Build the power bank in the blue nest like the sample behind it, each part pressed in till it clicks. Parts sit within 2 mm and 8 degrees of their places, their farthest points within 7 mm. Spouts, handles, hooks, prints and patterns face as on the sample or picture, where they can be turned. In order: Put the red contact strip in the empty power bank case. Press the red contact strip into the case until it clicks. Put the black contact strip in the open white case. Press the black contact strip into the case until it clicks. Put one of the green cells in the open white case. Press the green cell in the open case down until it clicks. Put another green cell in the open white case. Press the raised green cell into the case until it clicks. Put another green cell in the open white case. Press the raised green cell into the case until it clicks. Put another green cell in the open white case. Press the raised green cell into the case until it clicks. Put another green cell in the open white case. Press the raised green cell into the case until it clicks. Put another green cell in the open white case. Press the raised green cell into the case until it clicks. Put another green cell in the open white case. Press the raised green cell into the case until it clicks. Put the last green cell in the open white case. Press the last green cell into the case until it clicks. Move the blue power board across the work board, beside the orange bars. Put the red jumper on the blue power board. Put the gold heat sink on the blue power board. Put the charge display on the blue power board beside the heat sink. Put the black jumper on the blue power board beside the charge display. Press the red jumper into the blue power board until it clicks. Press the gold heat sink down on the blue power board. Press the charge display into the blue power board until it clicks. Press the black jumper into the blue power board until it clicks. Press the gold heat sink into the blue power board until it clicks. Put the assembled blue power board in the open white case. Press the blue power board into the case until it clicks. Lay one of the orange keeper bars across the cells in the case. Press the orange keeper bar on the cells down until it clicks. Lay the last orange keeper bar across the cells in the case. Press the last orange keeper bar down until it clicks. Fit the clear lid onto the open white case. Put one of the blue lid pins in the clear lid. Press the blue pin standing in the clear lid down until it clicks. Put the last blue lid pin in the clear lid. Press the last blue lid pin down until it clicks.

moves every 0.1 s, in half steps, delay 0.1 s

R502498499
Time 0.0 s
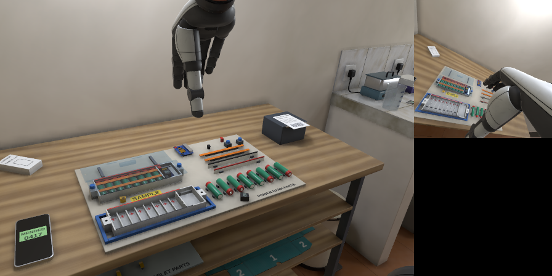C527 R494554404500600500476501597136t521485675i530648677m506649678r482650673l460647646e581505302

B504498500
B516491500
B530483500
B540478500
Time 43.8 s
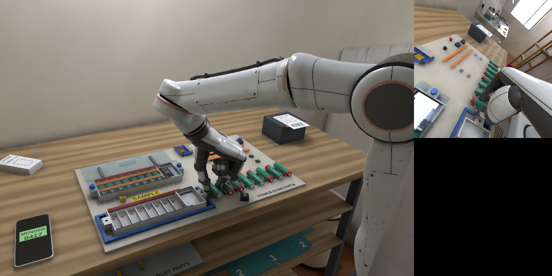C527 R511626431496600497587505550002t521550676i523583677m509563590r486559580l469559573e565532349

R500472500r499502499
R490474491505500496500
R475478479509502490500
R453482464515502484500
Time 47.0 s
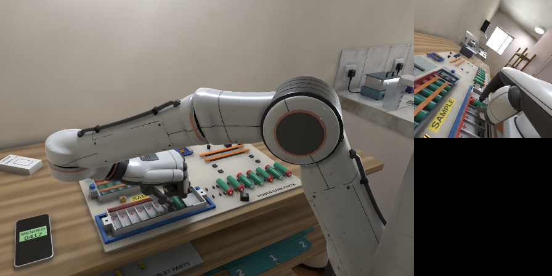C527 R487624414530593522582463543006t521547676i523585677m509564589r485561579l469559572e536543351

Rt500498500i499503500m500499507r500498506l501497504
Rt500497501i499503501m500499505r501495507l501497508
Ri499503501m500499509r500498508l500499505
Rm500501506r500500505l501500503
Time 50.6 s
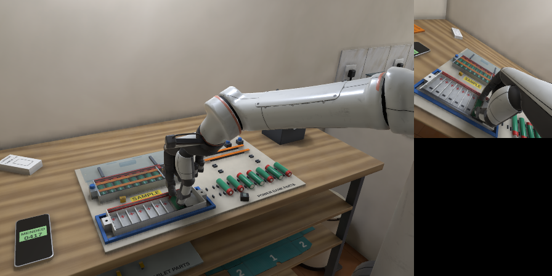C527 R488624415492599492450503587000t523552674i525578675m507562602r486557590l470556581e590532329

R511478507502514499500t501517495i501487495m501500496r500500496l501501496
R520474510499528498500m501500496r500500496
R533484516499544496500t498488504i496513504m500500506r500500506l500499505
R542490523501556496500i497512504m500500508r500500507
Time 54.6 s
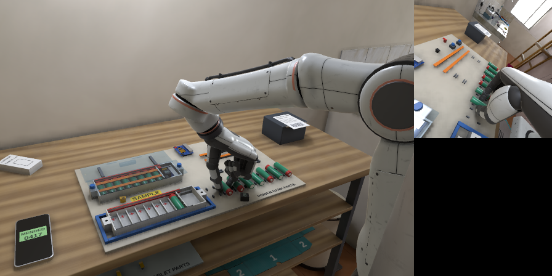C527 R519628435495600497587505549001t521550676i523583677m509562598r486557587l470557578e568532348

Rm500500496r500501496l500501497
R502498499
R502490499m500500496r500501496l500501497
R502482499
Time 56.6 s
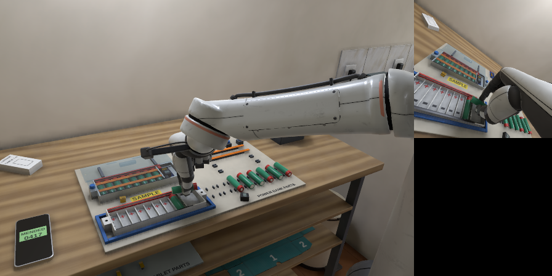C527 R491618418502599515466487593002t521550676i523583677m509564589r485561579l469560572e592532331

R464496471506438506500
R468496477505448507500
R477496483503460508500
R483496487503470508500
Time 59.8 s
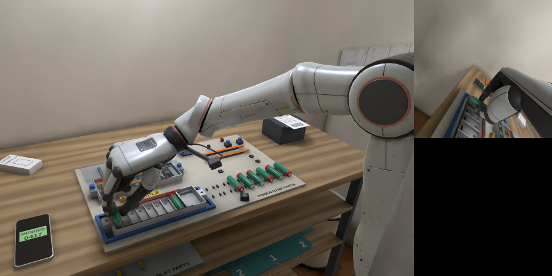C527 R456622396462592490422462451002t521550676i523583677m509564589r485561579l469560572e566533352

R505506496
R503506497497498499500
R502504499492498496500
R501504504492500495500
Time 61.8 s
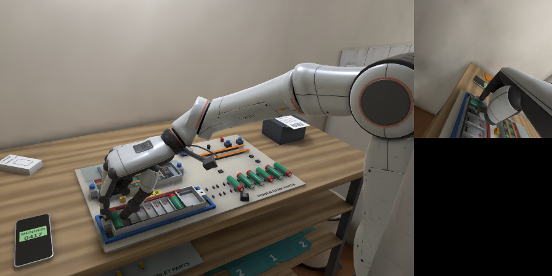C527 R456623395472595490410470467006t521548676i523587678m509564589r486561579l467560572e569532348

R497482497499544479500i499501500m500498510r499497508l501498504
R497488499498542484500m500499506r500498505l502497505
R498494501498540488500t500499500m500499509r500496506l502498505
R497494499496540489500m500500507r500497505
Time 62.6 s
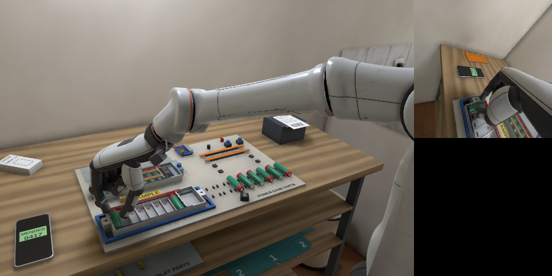C527 R455620395491599494404493526008t521545676i522588678m509561605r486555591l470555582e576531340

R500498500495542493500r500501502l500501501
R500498500496542495500i501500500
R501498502496542495500r500501501
R503498501497544497500
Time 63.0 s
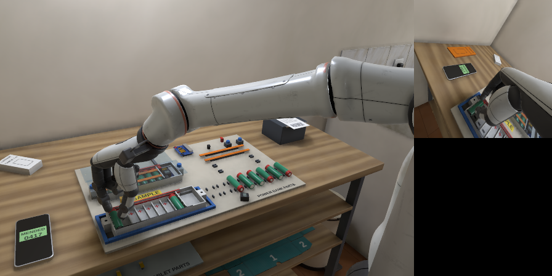C527 R455620396494599492419500558008t521545676i523588678m509561605r486557594l469556584e577531339

R504500501497546497500l501500500
R504500501497546497500
R503500501499544498500
R502504499501528497500
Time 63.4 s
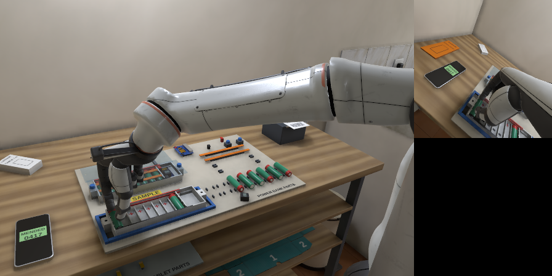C527 R455620396492599491443503582008t521545676i523588678m508561605r486557594l470556584e576531340

R502510499
R502514499
R504518499
R504520499
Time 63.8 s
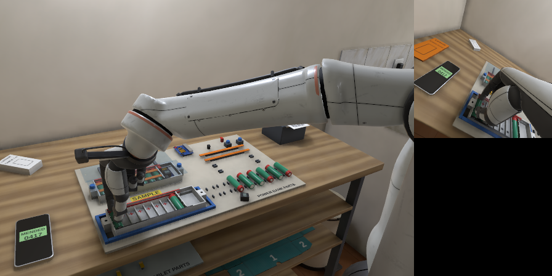C527 R455622396492599493451503587008t521545676i523588678m508561605r486557594l470556584e574531340

R502524499t501504499i500497499r500500499
R503528497t502511497i501491497m500500496r500500496l500500497
R505532496497500499500t502518495i502485495m500500495l501500496
R503534497t503522493i502481494r500500496
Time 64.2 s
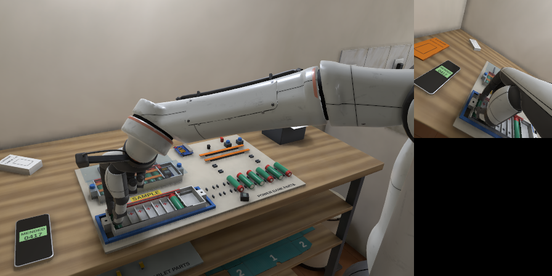C527 R455623396492599492450502587003t521547675i524582676m509562603r486557591l470556583e574531340

Rt502520494m501500495r500500496l501501496
Rt502515495i502489496r500500496
Rt501505499i501496499m500500496r500501496l500501497
R506522498t500499501i500502501m500500496r500501496l500501497
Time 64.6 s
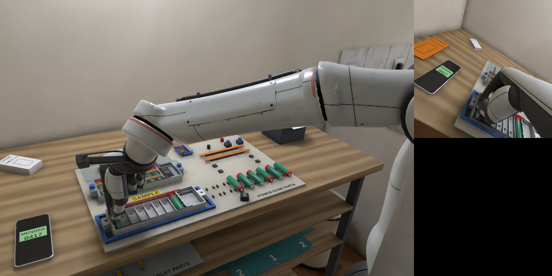C527 R454624396491599492451503587000t523559672i524575674m509562597r486557587l470557578e573531340

R506506498t499495502i499506502m500500496r499501496l500501497
R509488501499502498500t499493502i498507502m500500496r499501496l500501497
R522482509499510498500t499497502i499503502m500501496l500501497
R537484521501520497500t499491503i498507503m499500513r500499512l501497510
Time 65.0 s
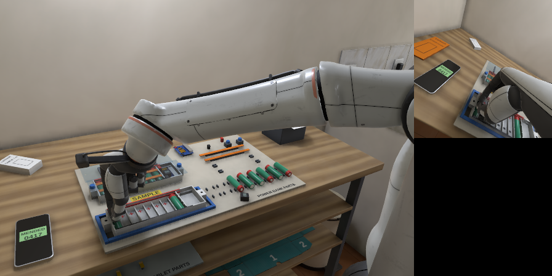C527 R455623396492599492452503588000t522554674i523580675m509562592r486558582l469558574e575531340

R556492531501532497500l501497511
R571494538501542496500
R579494542499548496500
R574496539499544496500
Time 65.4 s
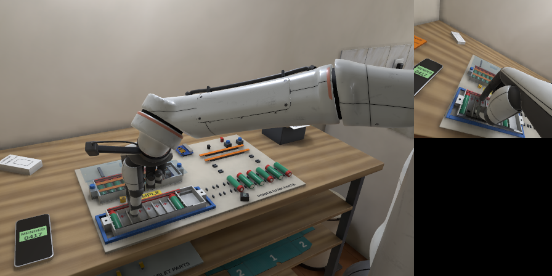C527 R468621404492600494477503597006t521546676i522586678m509562605r486557594l470556584e580531338

R545496524501526496500
hold
hold
R572496540499544496500
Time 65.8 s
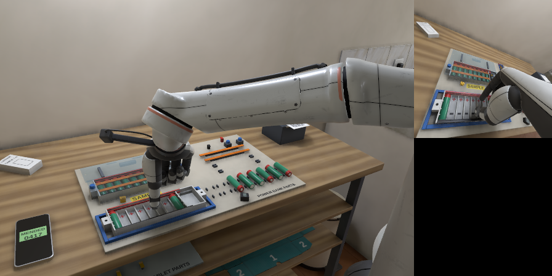C527 R476620408492600496493504600007t521546677i522586678m509562605r486557594l470556584e580531338

R639492578498584494500
R633492575498580494500
R601496557497564492500
R585500548497554492500
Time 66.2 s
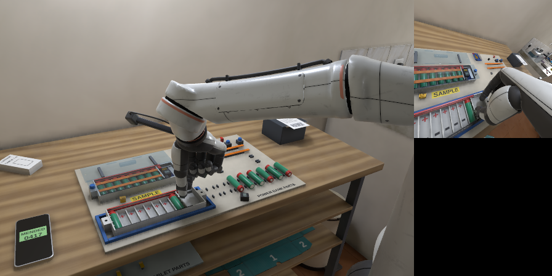C527 R499619421493600497541506591007t521546677i522586678m509562605r486557594l470556584e580531337

R583502547497552492500
R583502547498550494500
R580504544498548494500i501500500
R572506540498544494500
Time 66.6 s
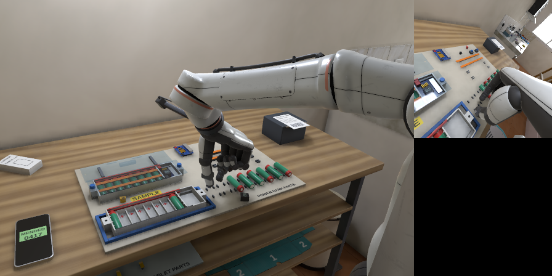C527 R514619430494600497569506572007t521546677i522586678m509562605r486557594l470556584e577531340

R558510532499536496500
R542512521499524498500i499501500
R523514511499512498500
R510508503499506498500
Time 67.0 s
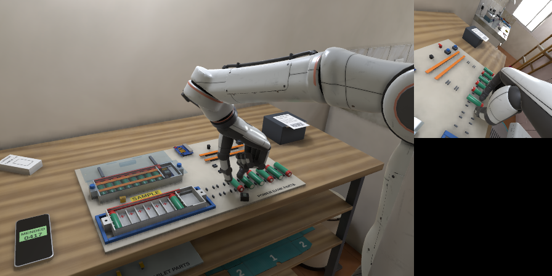C527 R527621437494600497586506550007t521546677i523586678m509562605r486557594l470556584e573531344

hold
R502500499
R502500499
hold
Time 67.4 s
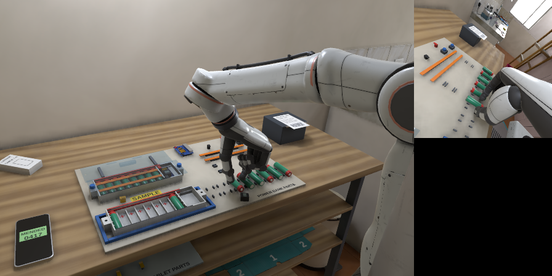C527 R528622437495600497587506549007t521546677i522587678m509562605r486557594l470556584e572531345

R499502504
R498506507
R497508510
R497508510502500499500
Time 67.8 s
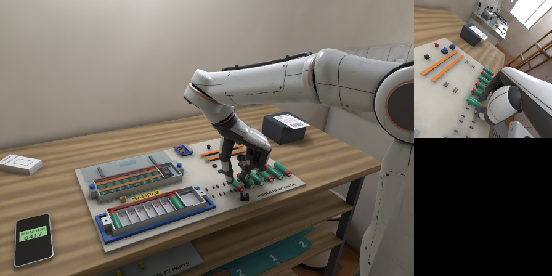C527 R527623438495600497587506549007t521546677i522587678m509562605r486557594l470556584e572531346

R498516505
R500522500
R502518499
R502512499i500501500
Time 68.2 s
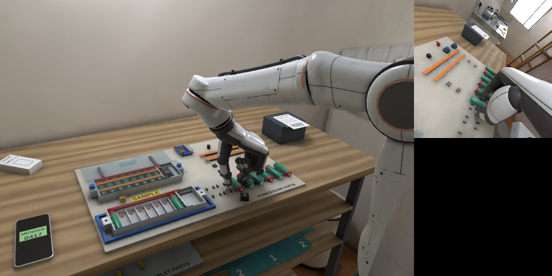C527 R527627440496600497587505549007t521546677i522586678m509562605r486557594l470556584e570532347

hold
Ri500503501
hold
Rt500505500i500504501
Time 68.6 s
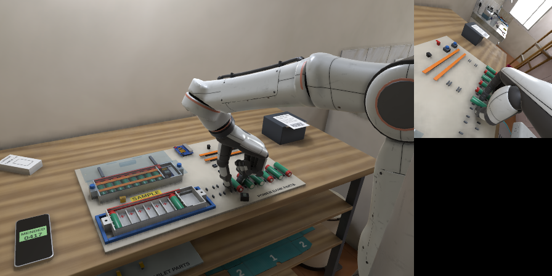C527 R527628440496600498587504549006t521546677i523584677m509562605r486557594l470556584e570532348

hold
Rt500505500
Rt500501499i499501500
Rt500504498i499498499m500500498r500500498l500500499
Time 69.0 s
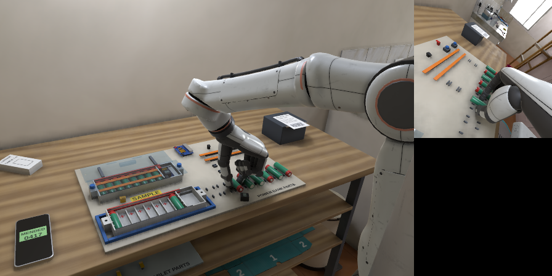C527 R526628439496600498587504549002t521550677i523585677m509562605r486557594l470556584e570532348

Rt501508497i501494498m500499495r500500496l500500496
Rt501510497i501493498r500500496l501500496
Rt501509498m500500495r500500496l501501496
Rm500500495r500500496l501501496
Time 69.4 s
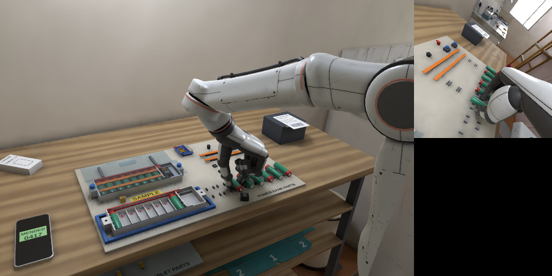C527 R527628440496600498587504549001t521550676i523583677m509562600r486557589l470556580e570532348

Rr500501496
Rm500500496r500501496l500501497
R502500499m500500496r500501496l500501497
R502496499
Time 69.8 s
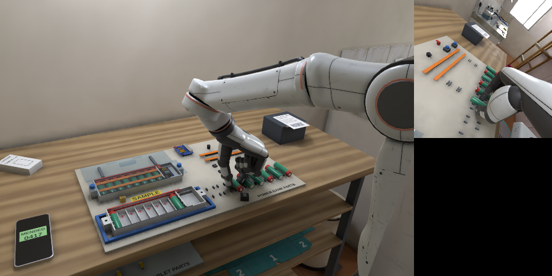C527 R527628440496600498587505549001t521550676i523584677m509562596r486557585l470557576e570532348

R502488499m500500496r500501497l500501497
R502478499
R502474499m500501497r499502498l500501498
R502472499
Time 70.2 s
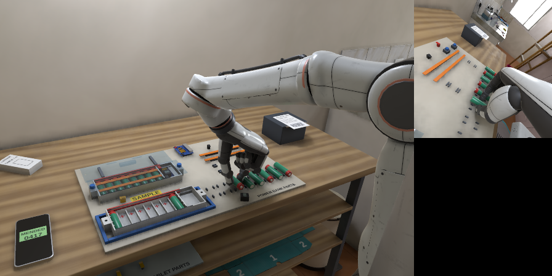C527 R527624440496600498587505549002t521550676i523584677m509562591r486559581l469559573e571532347

R497476497499492498500m500502498r499502498
R485486488499478498500
R470492481501460496500
R459492474504444494500
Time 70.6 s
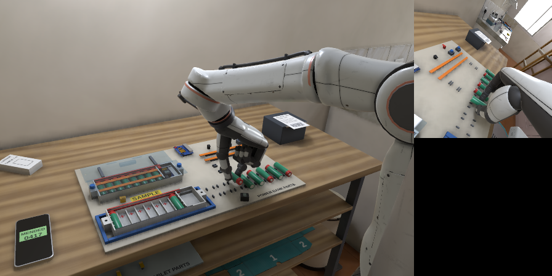C527 R523621437498600497578503563003t521550676i523584677m509564589r485560580l469559572e573531344

R452492468504434494500
R449492465504428494500
R447494466505428496500
R447494464508426497500
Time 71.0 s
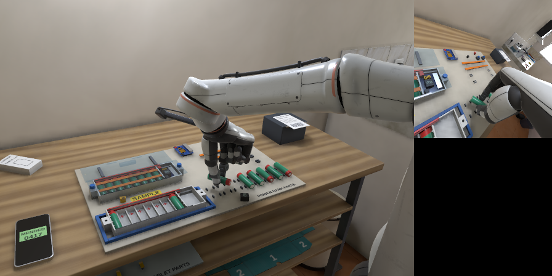C527 R513620432504600500542498591003t521550676i523584677m509564589r485560580l469559572e579531338

R448494463508428499500
R448494463506426500500
R449494465507426502500
R448492463508426504500
